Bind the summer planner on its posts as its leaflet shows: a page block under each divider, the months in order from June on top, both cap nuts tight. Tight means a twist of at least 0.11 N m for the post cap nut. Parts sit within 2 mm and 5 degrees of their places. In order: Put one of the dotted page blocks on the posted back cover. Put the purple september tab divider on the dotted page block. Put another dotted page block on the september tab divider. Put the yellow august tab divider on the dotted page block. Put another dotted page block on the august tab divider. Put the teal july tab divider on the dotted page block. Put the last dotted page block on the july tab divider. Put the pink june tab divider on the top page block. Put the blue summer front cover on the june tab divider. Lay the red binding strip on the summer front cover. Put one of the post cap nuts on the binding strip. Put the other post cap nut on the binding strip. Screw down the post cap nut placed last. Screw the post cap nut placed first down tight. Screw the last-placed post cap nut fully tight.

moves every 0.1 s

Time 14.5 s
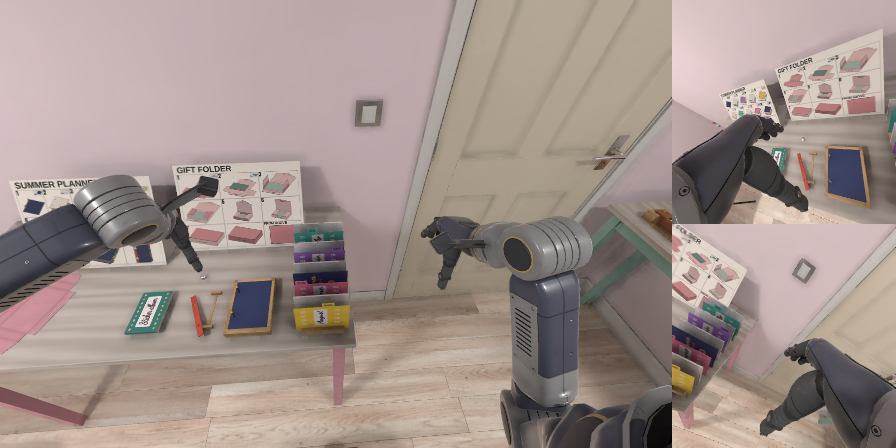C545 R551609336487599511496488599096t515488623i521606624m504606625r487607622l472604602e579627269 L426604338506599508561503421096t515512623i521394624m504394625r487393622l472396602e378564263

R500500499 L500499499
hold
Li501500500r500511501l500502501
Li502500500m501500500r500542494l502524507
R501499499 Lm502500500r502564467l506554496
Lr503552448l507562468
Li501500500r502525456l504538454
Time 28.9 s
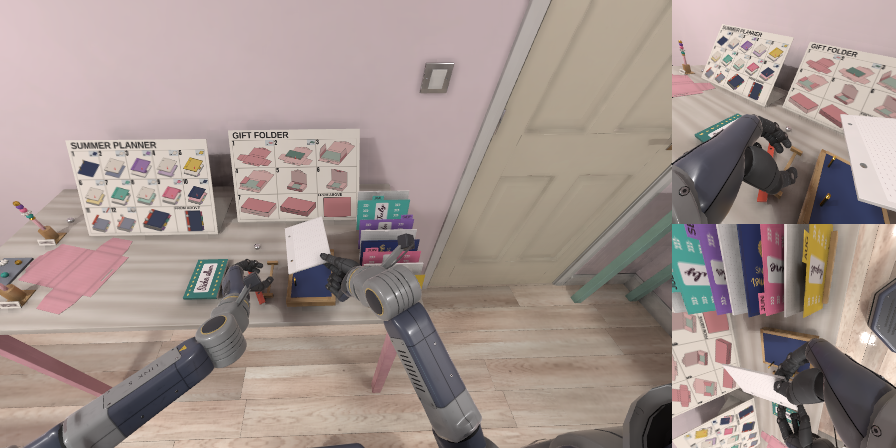C545 R495626346428514568529595512000t516541625i523554625m509553625r489543556l478542551e554635253 L454645350542565563576513436029t515475624i524431625m506431625r490460566l479461559e397614246

R495538494492510508500
R498536497494508506500
R500528498496505504500
R501517499497503503500
R501509499
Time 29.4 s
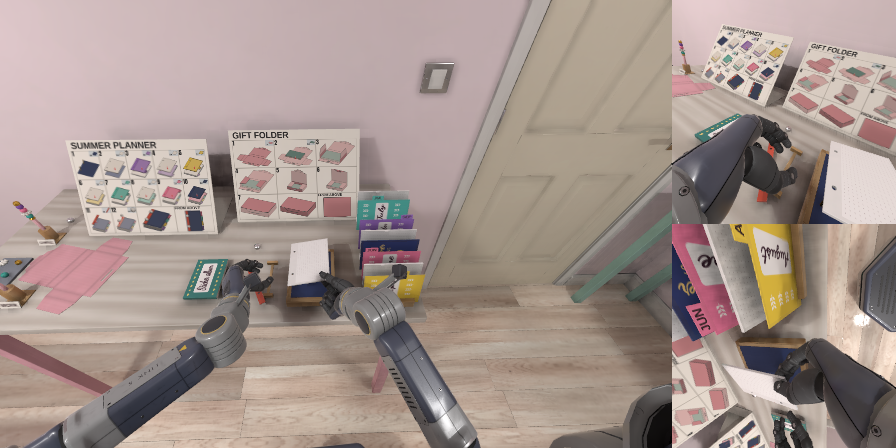C545 R494642345434515574521598500000t516541625i523554625m509553625r489543556l478542551e555635245 L454645350542565563576513436029t515475624i524431625m506431625r490460566l479461559e397614246

Rt501532483i498485493
hold
R501499499500501500500t501532484i497486494
Ri495489495m496484491
R500499499
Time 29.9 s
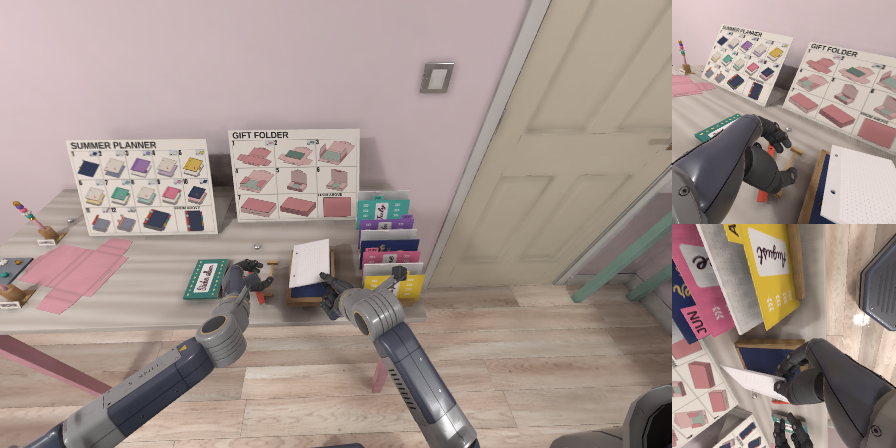C545 R494642345435515575521598499000t515540625i524554625m507553625r489543556l478542551e555635244 L454645350542565563576513436029t515475624i524431625m506431625r490460566l479461559e397614246

hold
Ri498486494m500486492
hold
hold
Ri496488495m504488494
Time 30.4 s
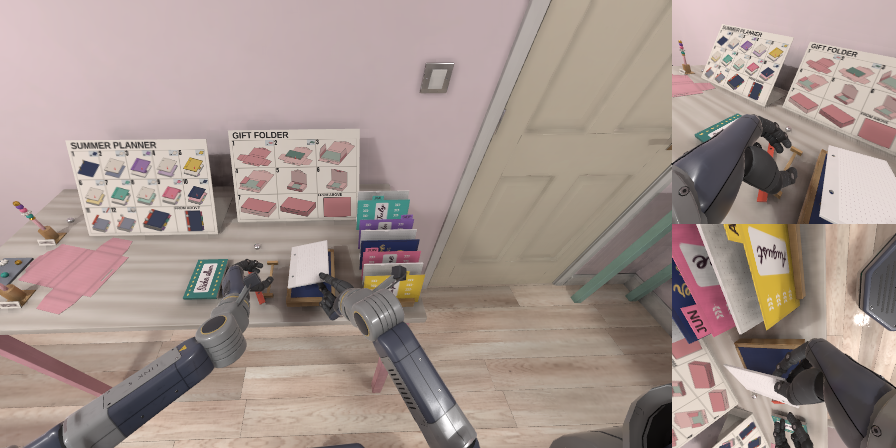C545 R494642345435515575522598499000t515540625i526554625m501552624r489543556l478542551e555635244 L454645350542565563576513436029t515475624i524431625m506431625r490460566l479461559e397614246

hold
R502499500
Ri495487494m497485491
R501499499
hold
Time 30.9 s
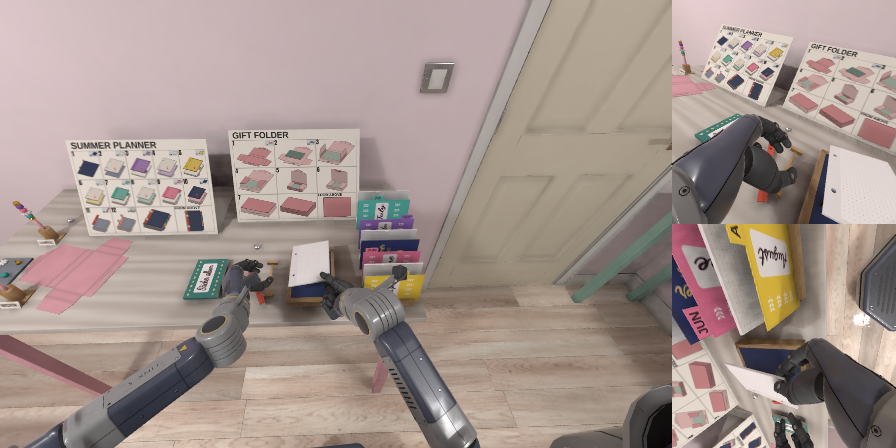C545 R494642345435515575522598499000t516540625i522554625m508553625r489543556l478542551e555635244 L454645350542565563576513436029t515475624i524431625m506431625r490460566l479461559e397614246

R500500499501500501500i498486494
R500504498506500502500
R501507497509500504500
R502505497508500503500
R502502498505500502500
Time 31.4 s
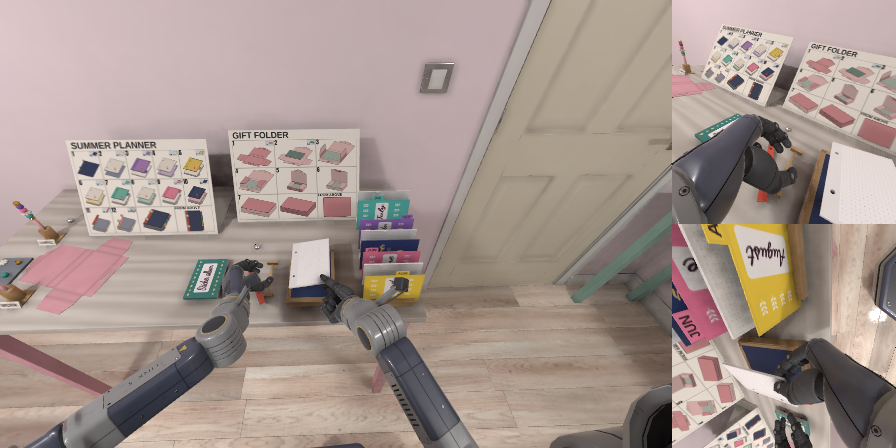C545 R494644345435504576517598510000t516540625i525554625m508553625r489543556l478542551e556635238 L454645350542565563576513436029t515475624i524431625m506431625r490460566l479461559e397614246

hold
hold
hold
hold
hold
R500501498501501500500
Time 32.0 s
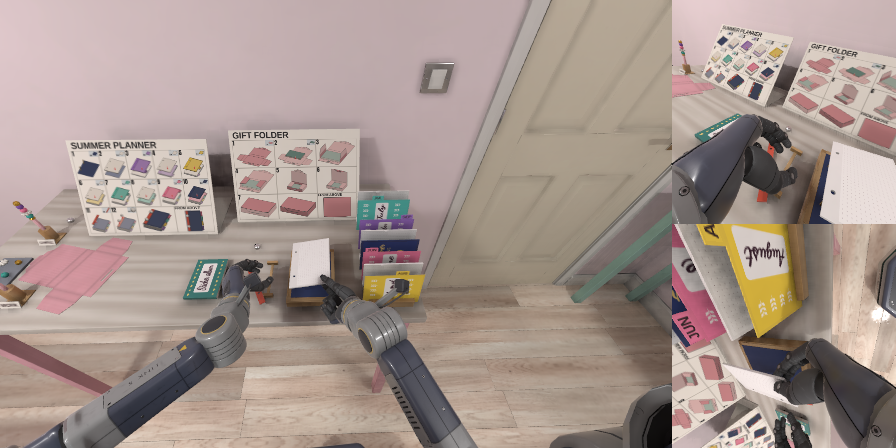C545 R495644345435503576517598511000t516540625i525554625m508553625r489543556l478542551e556635236 L454645350542565563576513436029t515475624i524431625m506431625r490460566l479461559e397614246

R499502498
R499503499501501500500
R500504499
R501505499500500499500
R501505499500500498500
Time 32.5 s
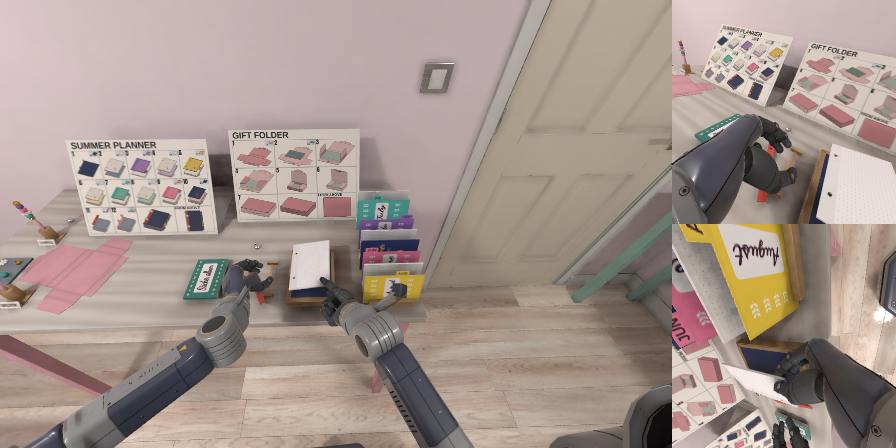C545 R494647345436503577518598511000t516540625i525554625m508553625r489543556l478542551e556635236 L454645350542565563576513436029t515475624i524431625m506431625r490460566l479461559e397614246

R500504500499500497500
R499503500498500496500
R499502499497500495500
R499501499497500495500
hold
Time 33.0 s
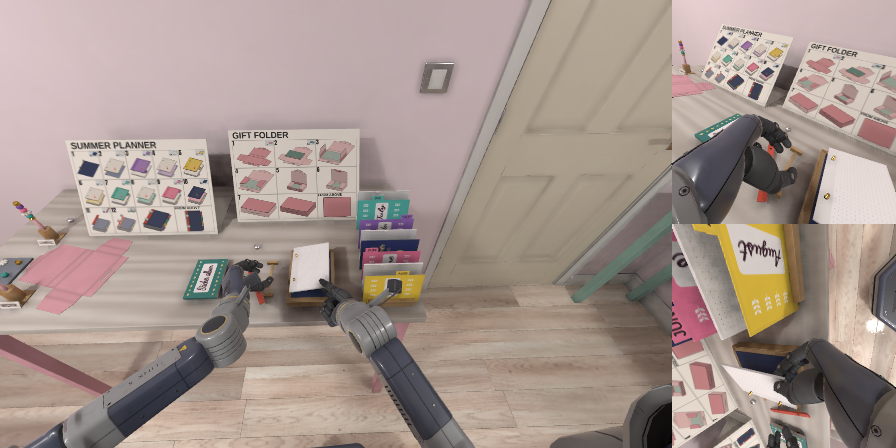C545 R494648345436511576526596507000t516540625i525554625m508553625r489543556l478542551e556635239 L454645350542565563576513436029t515475624i524431625m506431625r490460566l479461559e397614246

hold
hold
hold
hold
R500498499494502495500t500518493i498494497m498492496
R500497500489504490500t501500500i500499500m500499500
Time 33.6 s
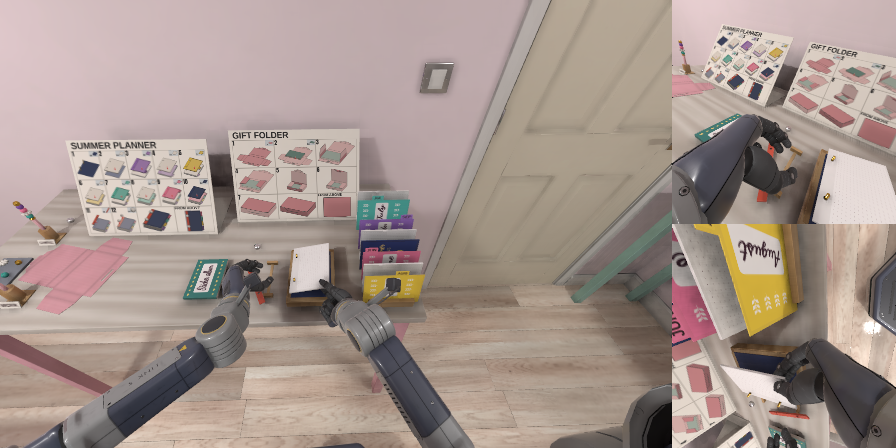C545 R494649345437514576527596505000t516540625i525554625m508553625r489543556l478542551e556635242 L454645350542565563576513436029t515475624i524431625m506431625r490460566l479461559e397614246

R500498500489504490500t500498500i500501500m500501500
R501500499490503491500t500497500i500502500m500502500e487500522
R501501497490503492500t499497499i500503499m500504499
R501503494490503492500t499495500i500505500m500505500r500499502l500499501e483499514
R506503493491504492500t499497500i499505500m499504500r501497503l501497503e485498510
